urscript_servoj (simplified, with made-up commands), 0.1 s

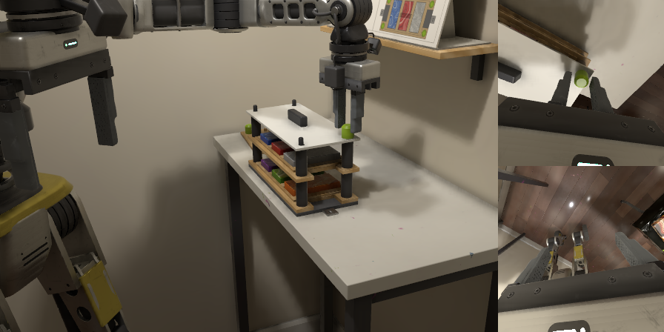R joints 114 56 -93 122 -69 97 -114, 348 -205 295, 0 0 -100, 0 -100 0, 110. L joints 82 54 -80 79 -95 92 -101, 510 354 165, 0 0 -100, 82 -57 0, 32. Torso joints 452. Base. Camera 701 -591 465, -36 86 -37, 93 37 -5
right: servoj([1.9952, 0.9812, -1.6262, 2.1220, -1.2125, 1.6984, -1.9841])
right: rq_move(0)
left: servoj([1.4355, 0.9473, -1.4028, 1.3728, -1.6614, 1.6102, -1.7624])
left: rq_move(181)
set_torso([0.452])
set_base([0.000, 0.000, 0.0000])

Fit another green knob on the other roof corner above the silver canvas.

right: servoj([1.9958, 0.9807, -1.6259, 2.1228, -1.2121, 1.6984, -1.9828])
left: servoj([1.4684, 0.9711, -1.3859, 1.3929, -1.6414, 1.6578, -1.7700])
set_base([0.000, 0.000, -0.0001])
